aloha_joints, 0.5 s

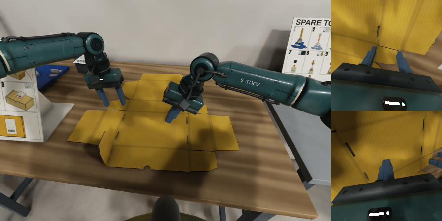R joints 81 27 -83 91 -88 70 -114, 493 -11 36, 3 42 -91, 8 91 42, 0. L joints 98 31 -106 67 109 -79 29, 575 189 43, -3 -14 -99, 8 99 -14, 56. Torso joints 261. Base. Head 0 42. Camera 113 0 415, 74 0 -67, 0 -100 0
[1.712, 0.532, -1.857, 1.167, 1.901, -1.371, 0.499, 0.51, 1.418, 0.480, -1.456, 1.580, -1.528, 1.223, -1.990, 0.00, 0.261, 0.000, 0.000, 0.000, 0.001, 0.733]

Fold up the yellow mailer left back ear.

[1.689, 0.494, -1.876, 1.046, 1.894, -1.376, 0.418, 0.51, 1.414, 0.479, -1.453, 1.549, -1.520, 1.225, -2.023, 0.00, 0.260, 0.000, 0.000, 0.000, 0.001, 0.733]
